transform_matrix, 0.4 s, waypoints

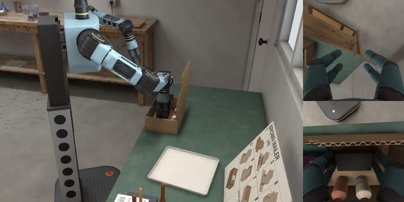R 446 -75 784, 0 0 -100, 51 86 0, 93, tips 18 -54 131, 19 55 131, -19 55 131, -19 -52 131. L 372 289 982, 27 -2 -96, 1 100 -2, 52, tips 19 34 131, 19 -34 131, -19 -34 131, -19 34 131. Base. Camera -3 -1480 1619, 23 86 -46, 97 -26 1
right matrix: -0.857 0.515 0.000 0.446 0.515 0.857 -0.003 -0.075 -0.001 -0.003 -1.000 0.784; gripper: 0.093; thumb: 0.018 -0.054 0.131; index: 0.019 0.055 0.131; middle: -0.019 0.055 0.131; ring: -0.019 -0.052 0.131
left matrix: -0.964 0.010 0.266 0.372 0.004 1.000 -0.021 0.289 -0.266 -0.019 -0.964 0.982; gripper: 0.052; thumb: 0.019 0.034 0.131; index: 0.019 -0.034 0.131; middle: -0.019 -0.034 0.131; ring: -0.019 0.034 0.131
base: 0.000 0.000 0.000

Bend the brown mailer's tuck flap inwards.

right matrix: -0.857 0.515 0.000 0.446 0.515 0.857 -0.003 -0.077 -0.001 -0.003 -1.000 0.784; gripper: 0.091; index: 0.019 0.054 0.131; middle: -0.019 0.053 0.131; ring: -0.019 -0.054 0.131
left gripper: 0.053; thumb: 0.019 0.035 0.131; index: 0.019 -0.035 0.131; middle: -0.019 -0.035 0.131
